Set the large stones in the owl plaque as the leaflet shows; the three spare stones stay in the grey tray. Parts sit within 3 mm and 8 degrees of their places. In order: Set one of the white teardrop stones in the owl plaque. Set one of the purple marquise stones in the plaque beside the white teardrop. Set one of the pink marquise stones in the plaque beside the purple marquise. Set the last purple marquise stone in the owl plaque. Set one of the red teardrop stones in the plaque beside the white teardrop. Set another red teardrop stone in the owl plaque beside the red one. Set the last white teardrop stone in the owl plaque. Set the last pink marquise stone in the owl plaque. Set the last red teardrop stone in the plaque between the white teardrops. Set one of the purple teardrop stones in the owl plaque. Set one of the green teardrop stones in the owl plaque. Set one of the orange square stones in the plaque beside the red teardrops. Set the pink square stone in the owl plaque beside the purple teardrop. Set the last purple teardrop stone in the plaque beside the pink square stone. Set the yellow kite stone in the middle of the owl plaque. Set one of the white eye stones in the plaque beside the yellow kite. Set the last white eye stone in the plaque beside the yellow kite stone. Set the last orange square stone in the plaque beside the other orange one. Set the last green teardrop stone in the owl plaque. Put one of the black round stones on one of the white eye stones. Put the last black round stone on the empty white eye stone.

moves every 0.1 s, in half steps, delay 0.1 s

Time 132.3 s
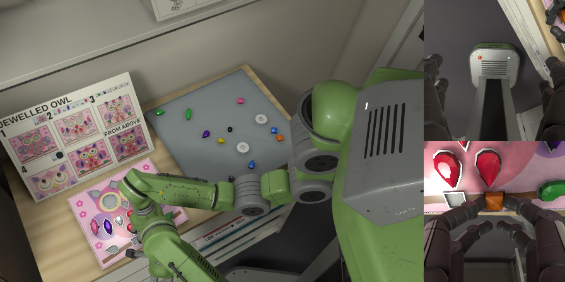C556 R470795358511598483584500555017t518484646i518517646m482510645r482490645e540741367 L483769324500600500511500599126t518574647i518426647m482426647r482574647e542724278

R502500499t500502500i500497499
Rt500499500i500499500
Ri500501500m500501500r500499500
Rt500498500i500502500m500502500r500498500
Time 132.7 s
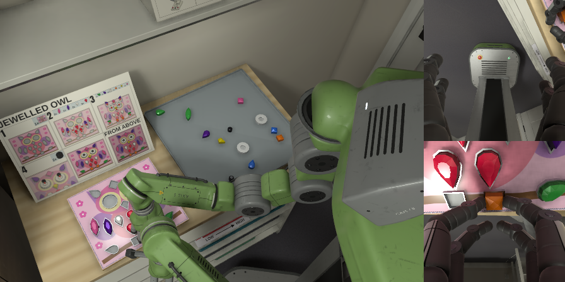C556 R470795358511598484584500555019t518482647i518517647m482510645r482490645e540742367 L483769324500600500511500599126t518574647i518426647m482426647r482574647e542724278

Rt500498500i500503500m500503500r500497500
Rt500497500i500503500m500504500r500496500
Rt500496500i500505500m500509501r500491501
Ri500503500m500509501r500491501
